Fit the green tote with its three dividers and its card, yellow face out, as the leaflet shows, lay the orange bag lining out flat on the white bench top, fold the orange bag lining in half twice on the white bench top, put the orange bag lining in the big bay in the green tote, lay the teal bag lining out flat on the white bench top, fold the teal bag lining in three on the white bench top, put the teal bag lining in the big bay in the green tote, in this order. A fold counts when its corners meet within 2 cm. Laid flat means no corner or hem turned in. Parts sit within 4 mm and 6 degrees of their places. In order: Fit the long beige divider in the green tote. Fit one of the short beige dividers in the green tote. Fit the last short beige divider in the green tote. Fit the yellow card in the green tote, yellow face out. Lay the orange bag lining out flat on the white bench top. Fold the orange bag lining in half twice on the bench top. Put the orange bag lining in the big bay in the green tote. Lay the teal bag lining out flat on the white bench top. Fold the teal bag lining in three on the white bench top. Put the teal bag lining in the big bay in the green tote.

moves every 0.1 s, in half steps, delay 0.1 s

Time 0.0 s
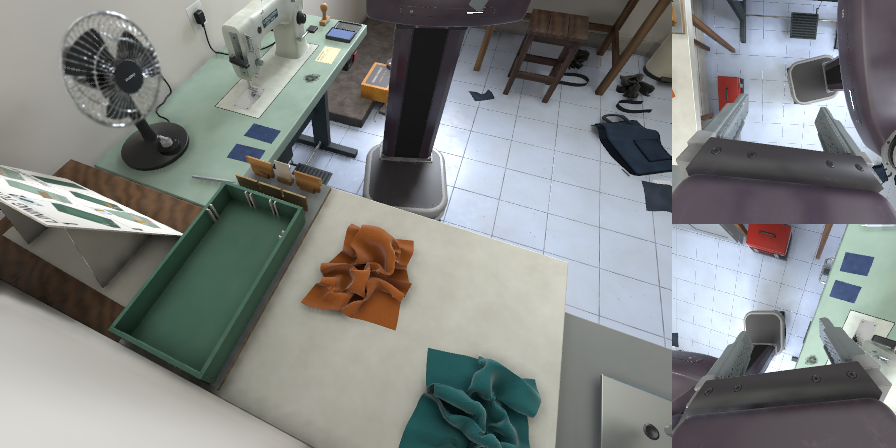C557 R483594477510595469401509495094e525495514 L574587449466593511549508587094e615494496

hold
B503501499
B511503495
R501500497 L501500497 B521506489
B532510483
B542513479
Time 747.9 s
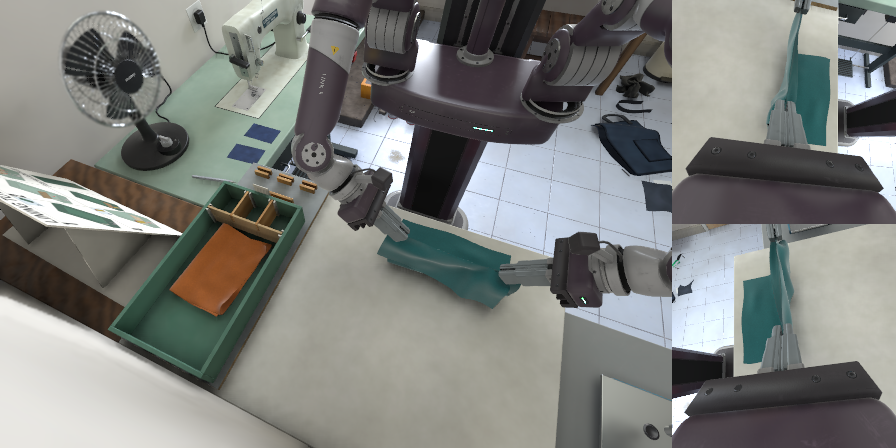C557 R525635330568567469459499409003e506548394 L566635310434570528541501591003e610552348

hold
hold
R510504512 L513504515
R521512524 L525512526
R523520533 L528520536
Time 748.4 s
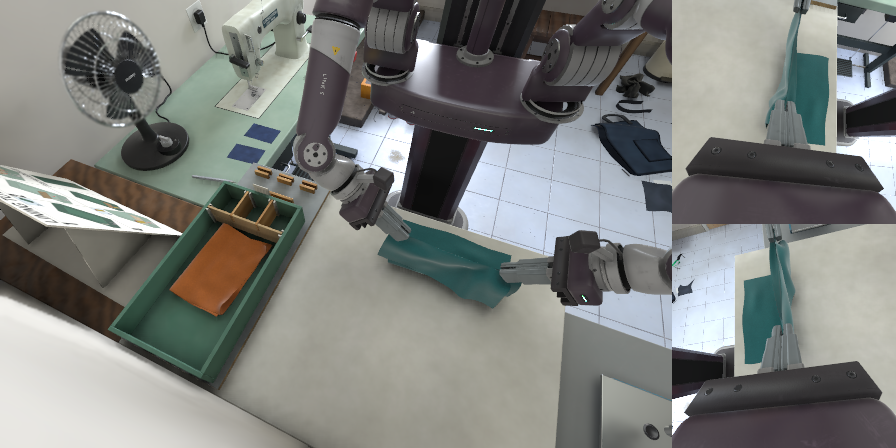C557 R527636332568567469459499409003e507548394 L569636313434570528540501591003e611552349

R521528537 L525528542
R517534538 L520534543
R517538538 L519538541
R515538537 L518538540
R514538535 L517536538
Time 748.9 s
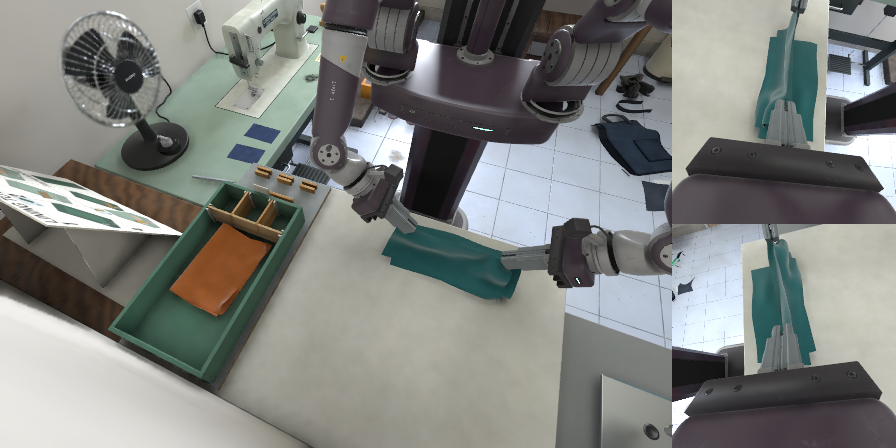C557 R532646342568567469459499409003e508550396 L574645323434570528540502592003e614553351

R513538534 L516536534
R511536532 L513536531
R508522522 L510522521
hold
hold
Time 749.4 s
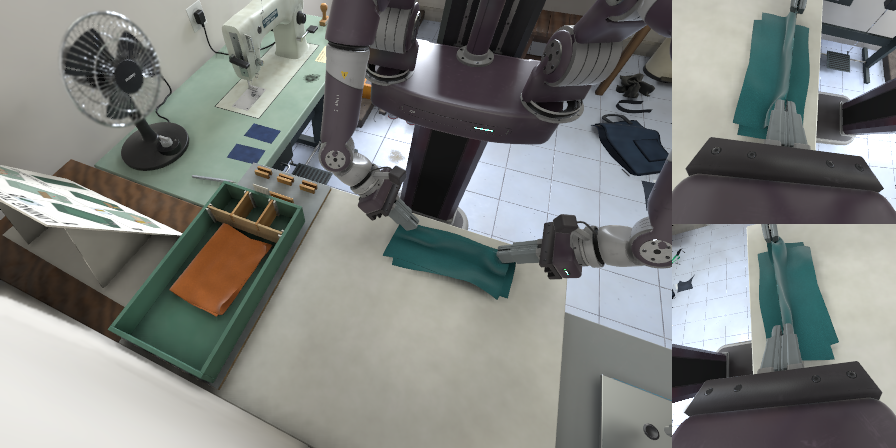C557 R535653347568567469459499409003e508553395 L577652329434570528540501592003e615555351

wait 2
R491496486 L493496488
R485492473 L487492475
R482490466 L483490467
R482490466 L484490466
R482490466 L484492469
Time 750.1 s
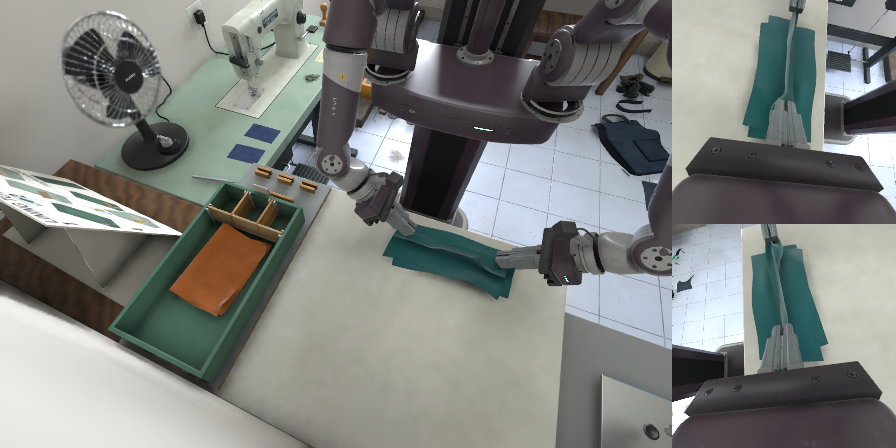C557 R532652342568567470460499408003e507555393 L574651323434570528541501591003e613556349

R482492466 L483492467
R480494467 L483494467
R480496467 L483496467
R482496466 L483498467
R482498466 L483498467
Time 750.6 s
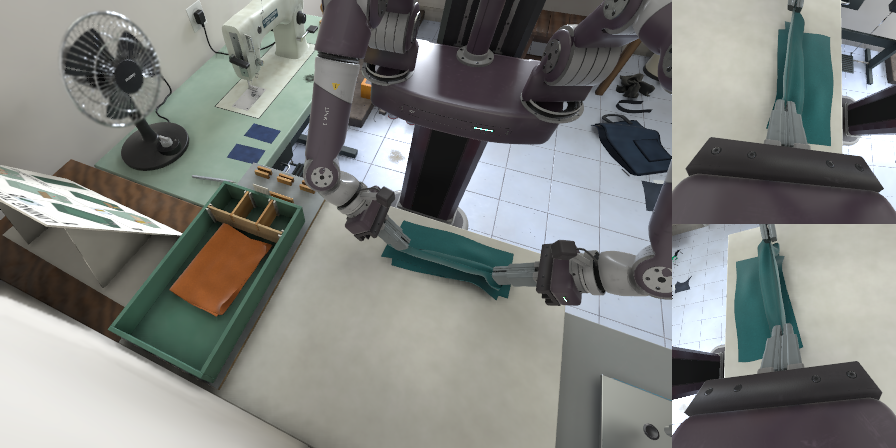C557 R527650332568567470460500408003e504558388 L570650314434570528541501591003e611560345

R482498466 L483496467
R481498469 L484498469
R489498481 L490498479
hold
hold
